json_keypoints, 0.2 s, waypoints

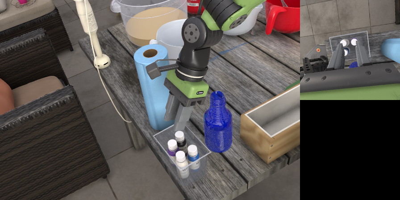R 389 321 182, -8 41 -91, 98 21 1, 30. Camera -103 444 723, 73 -11 -67, -30 -94 -17
{"arm": {"points": [399.0, 272.3, 291.1, 364.9, 316.2, 181.9, 413.5, 326.5, 182.1]}}

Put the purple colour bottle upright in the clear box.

{"arm": {"points": [392.2, 265.9, 323.9, 357.6, 309.6, 214.8, 406.2, 320.0, 214.8]}}
